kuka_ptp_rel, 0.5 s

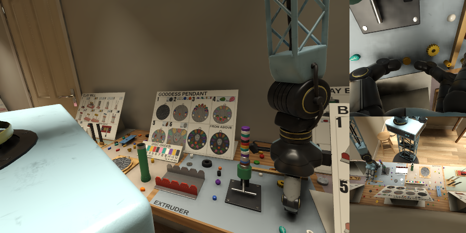R joints 2 47 -3 124 25 3 -42, 605 -57 795, 12 -3 -99, 97 23 11, 27, tips 0 -27 158, 30 124 157, 0 24 161, -30 124 157. Torso joints 565. Camera 153 -163 1141, 59 77 -26, 78 -62 -8

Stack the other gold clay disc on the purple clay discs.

PTP_REL {A1 0.34, A2 0.74, A3 0.40, A4 -0.18, A5 -0.08, A6 -0.63, A7 0.00}
GRIP(27.4)
